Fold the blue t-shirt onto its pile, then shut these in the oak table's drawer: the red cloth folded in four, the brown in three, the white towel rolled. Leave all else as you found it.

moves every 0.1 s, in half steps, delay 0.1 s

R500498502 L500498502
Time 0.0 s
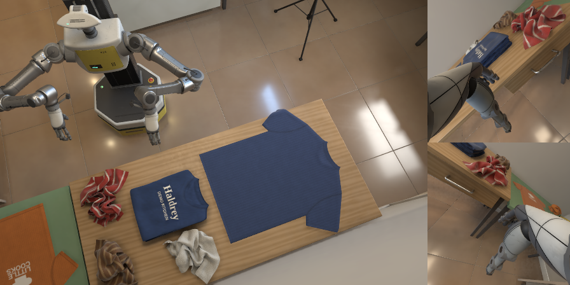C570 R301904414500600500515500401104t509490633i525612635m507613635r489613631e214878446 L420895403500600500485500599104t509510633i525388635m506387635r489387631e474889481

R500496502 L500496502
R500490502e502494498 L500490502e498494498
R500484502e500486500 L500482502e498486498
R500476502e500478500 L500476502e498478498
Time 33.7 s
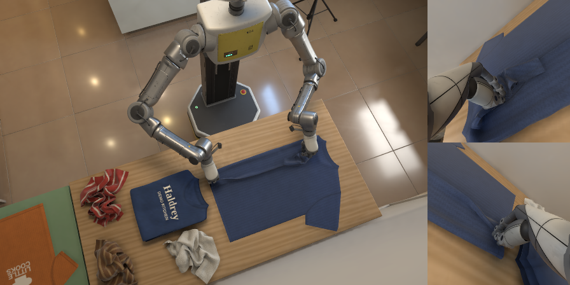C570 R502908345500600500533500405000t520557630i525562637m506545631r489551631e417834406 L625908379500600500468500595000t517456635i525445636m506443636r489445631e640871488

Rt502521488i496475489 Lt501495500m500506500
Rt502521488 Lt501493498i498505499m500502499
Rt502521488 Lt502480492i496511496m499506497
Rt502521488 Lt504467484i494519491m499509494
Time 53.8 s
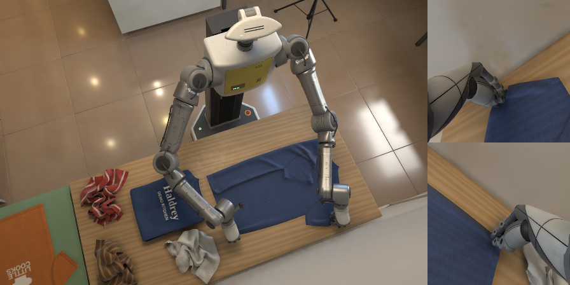C570 R525909273500600500533500406000t517543634i528552635m506554636r489551632e449836347 L653907288500600500467500594000t517457635i527443636m506445635r489448632e635848400

R499476508t502522491 L497464512t503474490
R499482506t502522491 L497470508t503474489
R502490504t502522491 L499484506t503474489i495515494
Rt502522491 Lt503474489
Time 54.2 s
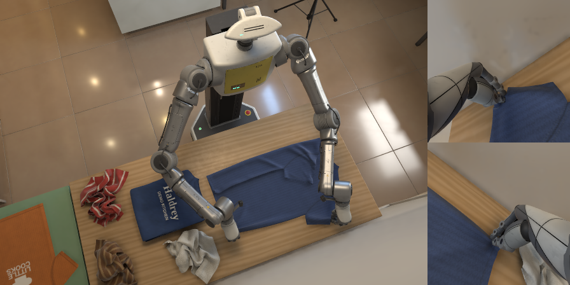C570 R525905274500600500533500406000t517543634i528552635m506554636r489551632e447835347 L652901289500600500467500594000t517456635i527443636m506445635r489448632e639848402

Rt502522491 Lt503475490
Rt502522491 Lt503475490
Rt502522491 Lt503475490
Rt502522491 Lt503475490
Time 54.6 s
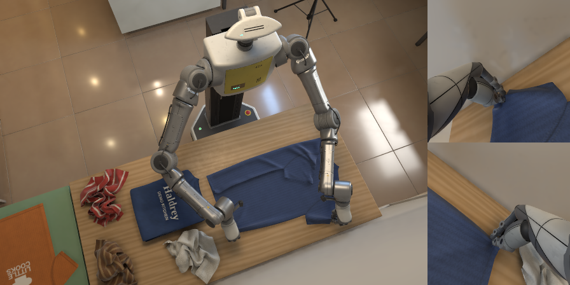C570 R525905274500600500533500406000t517543634i528552635m506554636r489551632e447835347 L652901290500600500467500594000t517456635i526442637m506446635r489448632e639848402

Rt502522491 Lt503475490
Rt502522491 Lt503475490
Rt502522491 Lt503475490
Rt502522491 Lt503475490
Rt502522491 Lt503475490
Rt502522491 Lt503475490
Rt502522491 Lt503475490
Rt502522491 Lt503475490
Rt502522491 Lt503475490
Rt502522491 Lt503475490
Rt502522491 Lt503475490
Rt502522491 Lt503475490
Rt502522491 Lt503475490
Rt502522491 Lt503475490
Rt502522491 Lt503475490
Rt502522491 Lt503475490
Rt502522491 Lt503475490
Rt502522491 Lt503475490
Rt502522491 Lt503475490
Rt502522491 Lt503475490
Rt502522491 Lt503475490
Rt502522491 Lt503475490
Rt502522491 Lt503475490
Rt502522491 Lt503475490
Rt502522491 Lt503475490
Rt502522491 Lt503475490
Rt502522491 Lt503475490
Rt502522491 Lt503475490
Rt502522491 Lt503475490
Rt502522491 Lt503475490
Rt502522491 Lt503475490
Rt502522491 Lt503475490
Rt502522491 Lt503475490
Rt502522491 Lt503475490
Rt502522491 Lt503475490
Rt502522491 Lt503475490
Rt502522491 Lt503475490
Rt502522491 Lt503475490
Rt502522491 Lt503475490
Rt502522491 Lt503475490
Rt502522491 Lt503475490
Rt502522491 Lt503475490
Rt502522491 Lt503475490
R500496504t502522491 L500494504t503475490
R497490512t502522491 L494470519t503475490e519498510
R493486521t502522491 L490444537t503475490
R493480523t502522491 L486436547t503475490
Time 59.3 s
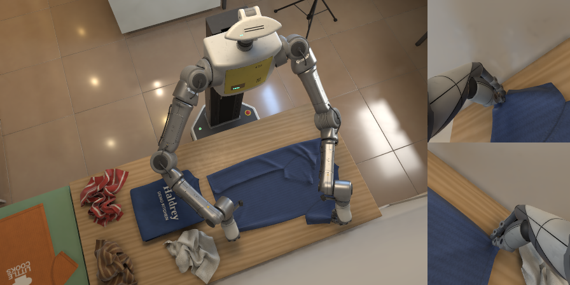C570 R525905274500600500533500406000t517543634i528552635m506554636r489551632e446834348 L651898291500600500467500594000t517456635i526442637m506446635r489448632e641849404

R494478519t502522491 L484436548t503475490
R494480517t502522491 L484442550t503475490
R494482519t502522491 L483448554t503475490
R493484521t502522491 L479454562t503475490
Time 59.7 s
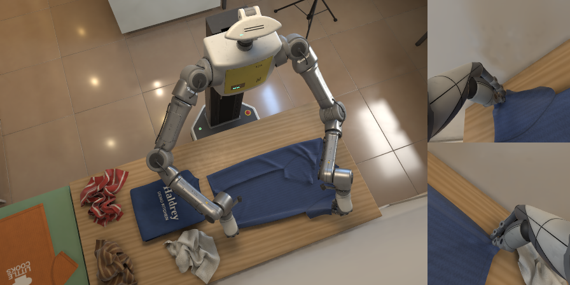C570 R523901279500600500533500406000t517543634i528552635m506554636r489551632e442832349 L648885301501600499467501594000t517456635i526442637m506446635r489448632e649851412

R493486523t502522491 L478458568t503475490
R493486525t502522491 L477466572t503475490
R493488525t502522491 L475472574t503475490
R491492525t502522491 L475480578t503475490e519512543
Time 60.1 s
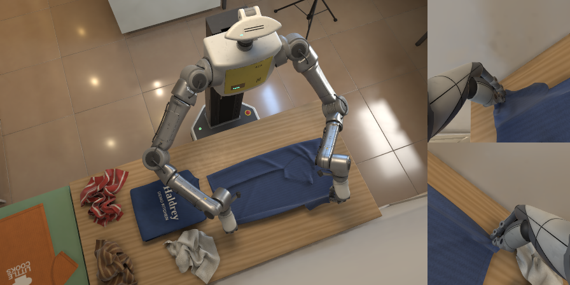C570 R522897284500600500533500406000t517543634i528552635m506554636r489551632e437831350 L642876317500600499467501594000t517456635i526442637m506446635r489448632e654855424

R491494527t502522491 L474488580t503475490
R492498529t502522491 L474496580t503475490
R493500527t502522491 L472502579t503475490
R491502525t502522491 L473510577t503475490
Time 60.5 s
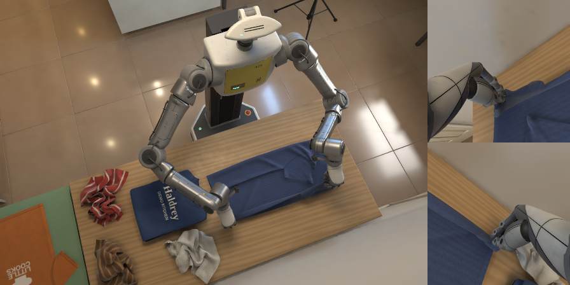C570 R520897289500600500533500406000t517543634i528552635m506554636r489551632e434830352 L637873331500600499467501594000t517456635i526442637m506446635r489448632e657858433

R491504525t502522491 L475518576t503475490
R491506525t502522491 L475524576t503475490
R493508525t502522491 L475532572t503475490
R493510523t502522491 L478540568t503475490
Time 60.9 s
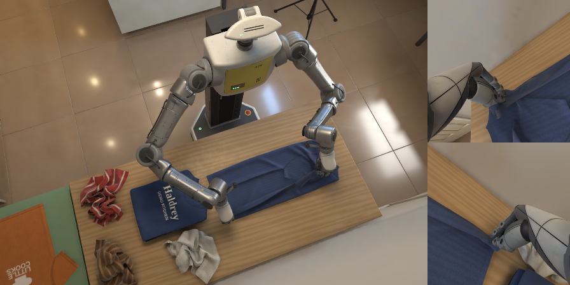C570 R518898294500600500533500406000t517543634i528552635m506554636r489551632e431830354 L632877348500600499467501594000t517456635i526442637m506446635r489448632e657864445

R493514521t502522491 L480544564t503475490
R494516519t502522491 L481548556t503475490e493518560
R494516519t502522491 L482554550t503475490
R494518515t502522491 L487560543t503475490
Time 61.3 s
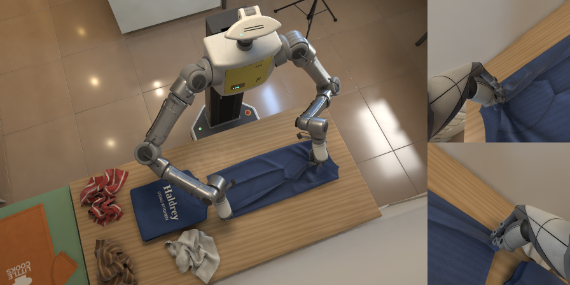C570 R517901298500600500533500406000t517543634i528552635m506554636r489551632e429832356 L627887361500600500467500594000t517456635i526442637m506446635r489448632e655869459

R496520514t502522491 L488564537t503475490
R499520512t502522491e503518508 L490566529t503475490
R499520508t502522491e503518508 L493564521t503475490
R498514504t502522491 L496542514t503475490
